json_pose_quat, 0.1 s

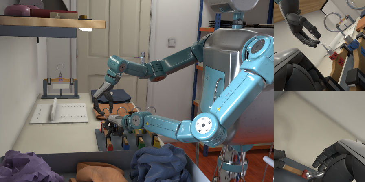R 538 -191 164, -29 6 -96, 93 -20 -29, 22, tips 14 28 125, 24 65 126, 6 65 125. L 526 -105 85, 34 -38 -86, -57 64 -51, 0, tips 21 -45 80, 17 -50 125, 6 -43 75. Base. Camera 600 1128 548, -15 -97 -21, -99 14 4
{"right": {"position": [0.538, -0.191, 0.164], "rotation": [0.116, -0.769, -0.622, 0.094], "gripper": 0.022, "thumb": [0.014, 0.028, 0.125], "index": [0.024, 0.065, 0.126], "middle": [0.006, 0.065, 0.125]}, "left": {"position": [0.526, -0.105, 0.085], "rotation": [0.094, -0.343, 0.901, -0.248], "gripper": 0.000, "thumb": [0.021, -0.045, 0.080], "index": [0.017, -0.050, 0.125], "middle": [0.006, -0.043, 0.075]}, "base": [0.000, 0.000, 0.000]}

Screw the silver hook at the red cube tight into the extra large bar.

{"right": {"position": [0.540, -0.191, 0.163], "rotation": [0.134, -0.889, -0.433, 0.066], "gripper": 0.020, "thumb": [0.017, 0.030, 0.124], "index": [0.023, 0.065, 0.126]}, "left": {"position": [0.526, -0.104, 0.076], "rotation": [0.092, -0.344, 0.903, -0.241], "thumb": [0.022, -0.044, 0.081], "index": [0.017, -0.054, 0.125]}}
